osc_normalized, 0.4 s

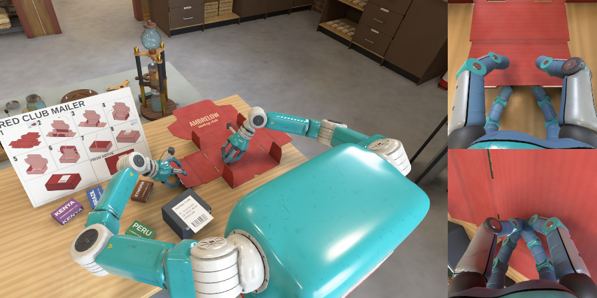R 482 -71 14, 2 57 -82, -71 -57 -42, 0, tips 0 -7 122, 7 0 120, 0 5 121, -9 0 123. L 503 132 26, 0 -74 -67, -71 -47 53, 46, tips 0 30 123, 30 0 123, 0 -29 123, -29 0 123. Base. Camera -119 420 861, 55 -43 -71, -55 -83 8

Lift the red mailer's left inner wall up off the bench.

[0.000, 0.000, 0.000, 0.000, 0.000, 0.000, 1.00, 0.000, 0.000, 0.000, 0.000, 0.000, 0.000, 0.000, 0.000, 0.000, 0.000, 0.000, 0.000, 0.003, -0.059, 0.093, -0.046, -0.001, -0.002, 0.40, 0.000, -0.028, -0.007, -0.049, 0.000, -0.013, 0.000, 0.047, -0.014, 0.051, 0.000, -0.013, 0.000, 0.000, 0.000]
